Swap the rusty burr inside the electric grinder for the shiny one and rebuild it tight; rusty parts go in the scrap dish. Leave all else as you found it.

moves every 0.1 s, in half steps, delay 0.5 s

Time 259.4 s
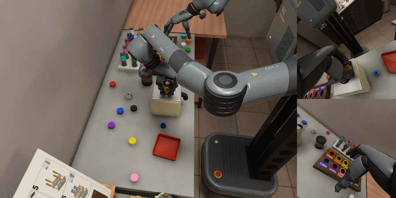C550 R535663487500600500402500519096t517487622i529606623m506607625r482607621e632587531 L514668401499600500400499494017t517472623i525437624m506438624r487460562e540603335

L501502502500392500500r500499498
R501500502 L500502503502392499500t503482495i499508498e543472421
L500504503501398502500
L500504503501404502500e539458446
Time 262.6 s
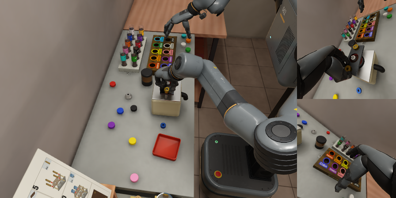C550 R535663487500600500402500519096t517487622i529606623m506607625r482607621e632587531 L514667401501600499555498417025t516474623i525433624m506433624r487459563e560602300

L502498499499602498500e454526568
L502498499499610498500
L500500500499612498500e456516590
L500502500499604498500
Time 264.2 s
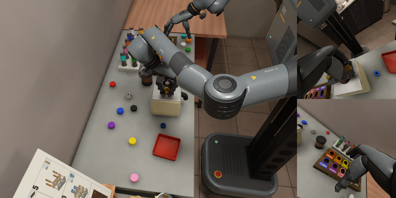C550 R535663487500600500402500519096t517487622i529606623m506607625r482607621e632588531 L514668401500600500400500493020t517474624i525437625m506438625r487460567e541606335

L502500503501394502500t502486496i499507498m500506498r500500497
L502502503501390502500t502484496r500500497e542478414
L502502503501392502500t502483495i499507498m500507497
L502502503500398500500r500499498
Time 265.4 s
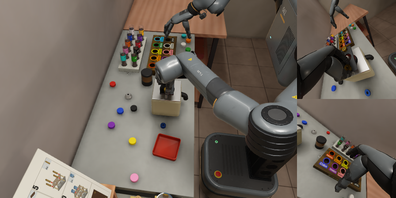C550 R535663487500600500402500519096t517487622i529606623m506607625r482607621e632588531 L514668401500600498512498401016t516471623i525437624m506439623r487459558e557596303

L497502502500390503500
L497502502498390501500t503485496m500506498r500499500e458550576
L497500502497400502500t501494498i500502499m500503499e454532581
L497500500497416502500t500501500i500499500m500499500r500501500
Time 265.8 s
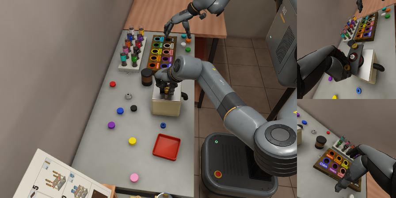C550 R535663487500600500402500519096t517487622i529606623m506607625r482607621e632588531 L514668401502600500567499426016t515471623i525438624m506438624r487458557e561608299

L497498500497446500500t500501500r500501500
L499496498497480500500t501501500i500498500m500498500
L499496498497518500500t501501500i500497500m500498500
L500496500498550501500t501501500i500498500
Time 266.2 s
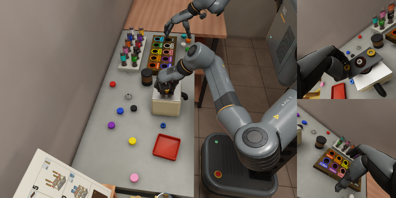C550 R535663487500600500402500519096t517487622i529606623m506607625r482607621e632588531 L514668401501600502600499497017t515471623i525437624m506438624r487458557e556621310

L502496499500578500500e524456433
L502496499500600500500
L500496500500608500500m500499500r500501504
L500496500500610500500
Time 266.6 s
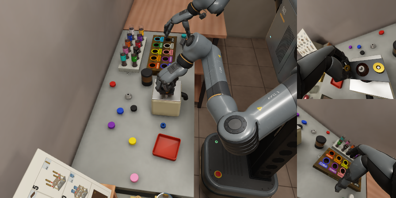C550 R535664488500600500402500519096t517487622i529606623m506607625r482607621e633588531 L513668401501600501593499536021t515473623i525436624m506436624r487458557e552625320

L500496500500604500500e522440463
L500498500502594499500t501500500i500499500m500499500r500500503e505434484
L499498498500590497500r500500504
L497498500502584499500r500500505
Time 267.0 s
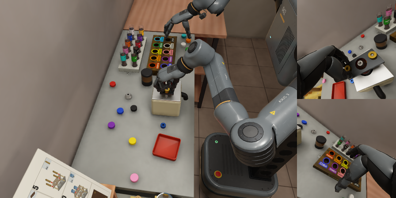C550 R535663487500600500402500519096t517487622i529606623m506607625r482607621e633588531 L514667401501600500599499483023t516474623i525434624m506434624r487458557e556617308

L497498500500584500500
L500500500500586500500
L501498502502590499500
L503498500500598497500i500499500r500500501
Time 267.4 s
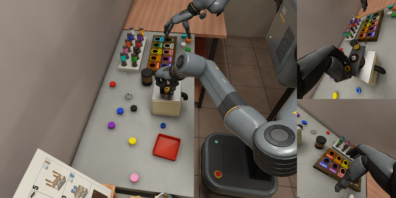C550 R535663487500600500402500519096t517487622i529606623m506607625r482607621e632588531 L514667401501600499559499420024t516474623i525434624m506433624r487459561e561605299

L501496502499604498500
L500498500499608498500e451518584
L500500500499612498500
L500502500499606498500e460504592
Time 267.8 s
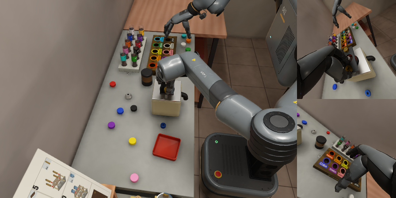C550 R535663487500600500402500519096t517487622i529606623m506607625r482607621e632588531 L514666401499600499501499400025t517474623i525433624m506433624r487459566e556600303

L500502497497590500500e471494576
L499502496497568500500i500503500m500504500
L499506496497540500500m500505500
L500510497497520500500
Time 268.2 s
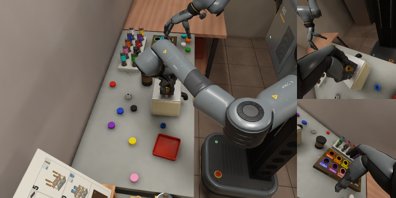C550 R535663487500600500402500519096t517487622i529606623m506607625r482607621e632588531 L514666401499600500432500427025t517475623i525432624m506433624r487459567e547605317

Li500503500m500505500
Li500503500m500505500
Li500503500m500500501
Li500501500m500499499
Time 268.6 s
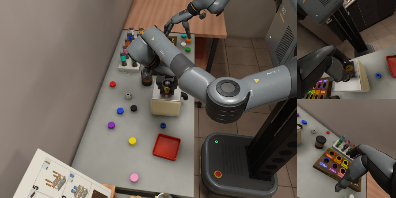C550 R535664487500600500402500519096t517487622i529606623m506607625r482607621e632588531 L514667401500600501401500485025t517475623i525433624m506433624r487459567e541606333

L500500500500488500500t501493499i500501500m500503498r500500499
L500502500500458500500t501487497i500504499m500507497r500500497
L500502500500428500500t501489498e517496444
L500500500501408502500t501489497i500505498r500500497
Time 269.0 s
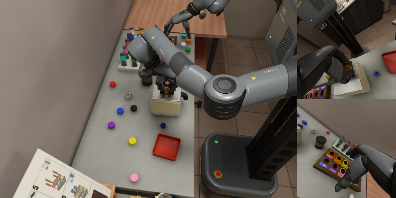C550 R535663487500600500402500519096t517487622i529606623m506607625r482607621e632588531 L514668401500600500400500493020t517474623i525436624m506439625r487459567e541606335

L501500502501394502500t501487497i500506498m500507498r500500497e533484416
L501502502500390500500t502485496i499507498m500507497
L501502502500392500500t502483495m500508497r500500497
L501502502501396502500r500500497
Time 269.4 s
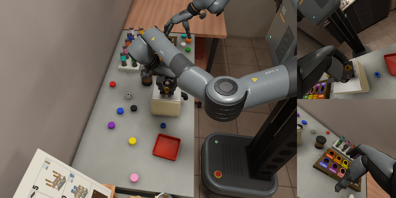C550 R535663487500600500402500519096t517487622i529606623m506607625r482607621e632588531 L514668401500600500402500480018t517473623i525437624m506439624r487459566e542607332

L501502502501402502500
L501502502501412502500r500499497
L501502502501418502500
Re500502500 L502504503503420500500e526528475
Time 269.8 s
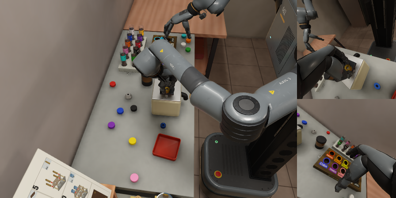C550 R535663487500600500402500519096t517487622i529606623m506607625r482607621e632588531 L514668401500600499442499419016t516472623i525438624m506440624r487459562e548603315

L504502505503414500500r500499499e527574479
L502502503501406502500e518592496
L500502503501396502500
L501500504498392501500
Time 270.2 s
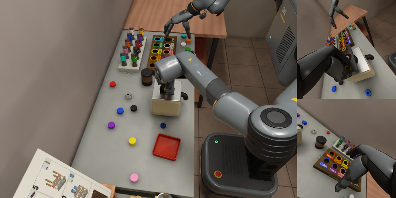C550 R535663487500600500402500519096t517487622i529606623m506607625r482607621e632588531 L513668401500600498511498401016t516472623i525438624m506440624r487459559e557598303

L500500503498390501500
L500500503500392503500t503487496i500505498m500507497e461550576
L500500503500400503500t501495499i500502499m500503499e459536580
L500500503498418501500t500501500i500499500m500499500
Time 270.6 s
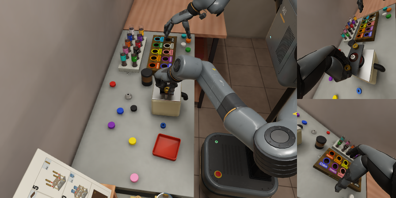C550 R535663487500600500402500519096t517487622i529606623m506607625r482607621e633588531 L513668401501600500568499426016t516472623i525438624m506440624r486458557e561610299

L500496503498450501500t500501500
L500496503498484501500t501501500i500498500m500498500
L501496502497522500500t501502500i500497500m500498500
L502496499499554498500m500499499
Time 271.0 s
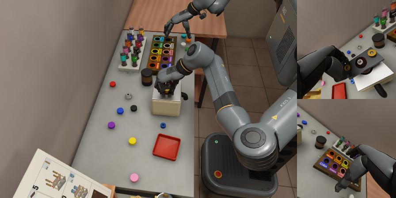C550 R535663487500600500402500519096t517487622i529606623m506607625r482607621e633588531 L513668401501600501600499498016t516472623i525438624m506440624r486458557e556622310

L502496499500582500500e526454429
L502496499502600499500t500499500
L503496500502608499500
L501496502502610499500i500499500m500497500r500501502
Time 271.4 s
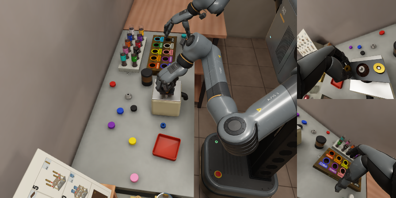C550 R535664487500600500402500519096t517487622i529606623m506607625r482607621e633588531 L513668401500600501593500536021t515474623i525437624m506437625r486458557e552627320

L501496502500604500500m500496500r500501505e517438466
L500496500502598499500r500501505e504430482
L500498500502590499500t501500500r500501505
L499498498502586499500i500499500r500501504
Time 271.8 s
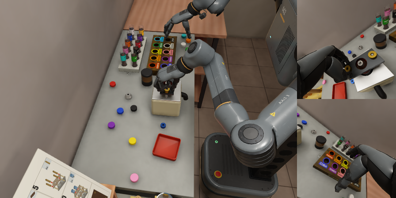C550 R535663487500600500402500519096t517487622i529606623m506607625r482607621e633588531 L513667401501600500598499482024t516476623i525434624m506436624r486458557e557619307

L500498500502586499500r500501504
L500498503502590499500
L502498503500594497500r500500502
L501498502499602498500
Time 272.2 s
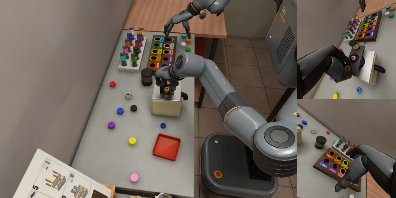C550 R535663487500600500402500519096t517487622i529606623m506607625r482607621e633588531 L514666401501600499557498418025t516474623i525434624m506433624r487459561e561606299

L501498502499608498500
L500498500499610498500e452514585
L502500499499610498500
L502502499499600498500e462494588
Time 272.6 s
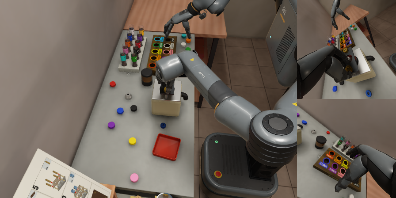C550 R535663487500600500402500519096t517487622i529606623m506607625r482607621e633588531 L514666401499600499496499400025t517474623i525433624m506433624r487460565e556602304

L502504499496584498500i500499500
L499504496497560500500t500496500i500503500m500504500
L500508497497534500500
L500508497498514501500t500496500
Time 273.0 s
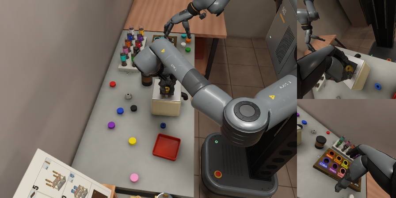C550 R535663487500600500402500519096t517487622i529606623m506607625r482607621e633588531 L514666401499600500427499432025t517475623i525433624m506433624r487460566e547607319

Lt500502500i500503500m500504500
Li500503500m500504500
L500500500499500498500i500501500
R500500500 Lt500496500m500501500
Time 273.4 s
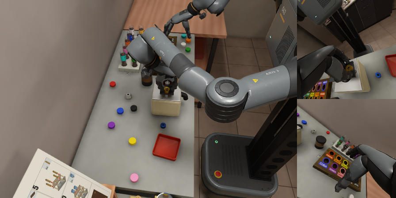C550 R535663488500600500402500519096t517487622i529606623m506607625r482607621e633588531 L514667402500600501401500487025t517474623i525433624m506433624r487460566e541607333

Lt501488498i500503499m500503498r500500498
R500500500 L500500500t501486497i500505499m500504498r500500497
Lm500505498
L501500502500494500500t501488497i499507498m500506498r500500497
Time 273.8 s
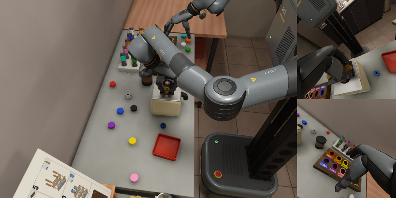C550 R535663487500600500402500519096t517487622i529606623m506607625r482607621e633588531 L514668401499600500400499493020t517474623i525436624m506438624r487460566e541607335

L503500500501466502500t501487497r500500497
L503500500501434502500m500506498e513498449
L503500500500410500500t501486496r500500497
L503502500500396500500e533488416
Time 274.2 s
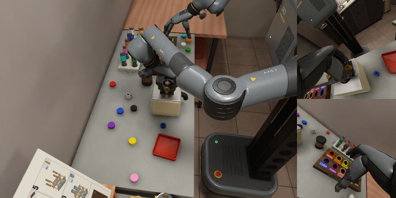C550 R535663487500600500402500519096t517487622i529606623m506607625r482607621e633588531 L514668401500600500400500493017t517471623i525436624m506439624r487460565e541607335

L502502503501392502500t502484495m500506497r500499497
L502502503501392502500t503483495i499507498m500507497
L501502502501396502500t503482495r500499498
L501502502500402500500r500499499e540468444
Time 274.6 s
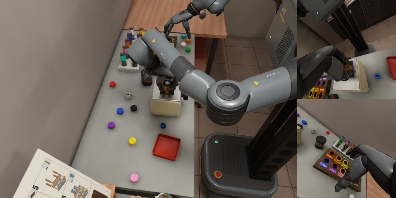C550 R535663487500600500402500519096t517487622i529606623m506607625r482607621e633588531 L514668401499600500405499468017t516472624i525437624m506440624r487460561e542607329

L501502502500410500500r500499499
L501502502501416502500
L502502503501420502500e529530472
L504502505501416502500e526576482
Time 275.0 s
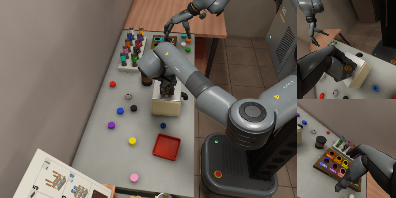C550 R535663487500600500402500519096t517487622i529606623m506607625r482607621e633588531 L514668401499600499456498410016t516472623i525438624m506440624r487459558e551604311

L501502504501408502500e521592494
L500502503500400503500t505482494
L500500503500394503500
L500500503500390503500
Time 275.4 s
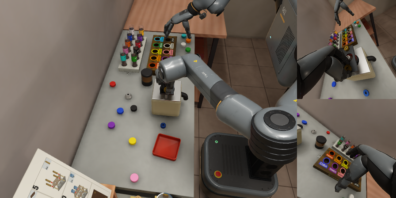C550 R535663487500600500402500519096t517487622i529606623m506607625r482607621e633588531 L513668401501600498523498403016t516472623i525438624m506440624r487458557e558598302

L500500503498390501500t504484495e461556576
L500500503498400501500t502493499i500503499m500503499e458540583
L500500503497414502500t499500500i500501500m500499500
L500498503497444502500t500501500i500499500
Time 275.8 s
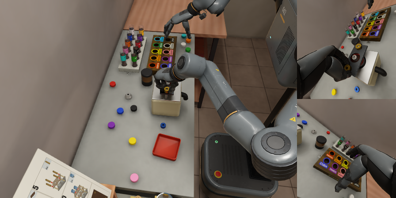C550 R535663487500600500402500519096t517487622i529606623m506607625r482607621e633588531 L514668401502600500578499438016t515471623i525438624m506439624r486458557e562614300

L500496503t500501500i500498500m500498500
L500494500497514500500t501502500i500497500m500499500
L499494498497548500500i500498500e508468458
L500496500499578498500m500500499
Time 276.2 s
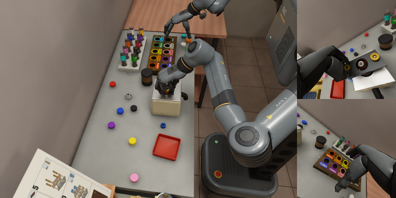C550 R535663487500600500402500519096t517487622i529606623m506607625r482607621e633588531 L514668401501600502599499513016t516471623i525438624m506439624r486458557e555626314

R499500498 L502496499500598500500
R499500498 L502498499500606500500
L502496499502612499500e533436439
L500496500502606499500
